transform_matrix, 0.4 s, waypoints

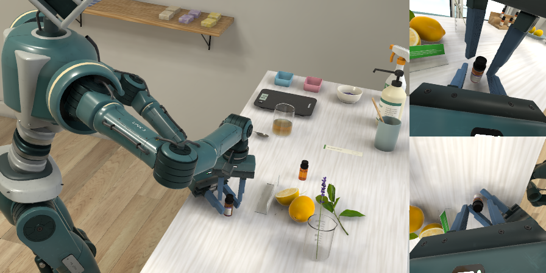R 403 -361 61, 1 0 -100, -87 49 0, 43. L 402 -360 27, 16 -94 -31, -99 -17 0, 44. Camera -399 -1580 994, 44 77 -46, 88 -46 8
right matrix: -0.489 -0.872 0.005 0.403 -0.872 0.489 0.004 -0.361 -0.006 -0.003 -1.000 0.061; gripper: 0.043
left matrix: 0.051 -0.986 0.161 0.402 -0.310 -0.169 -0.936 -0.360 0.949 -0.002 -0.314 0.027; gripper: 0.044

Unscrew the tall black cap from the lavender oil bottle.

right gripper: 0.000
left matrix: 0.051 -0.986 0.161 0.402 -0.309 -0.169 -0.936 -0.360 0.950 -0.002 -0.314 0.027; gripper: 0.000
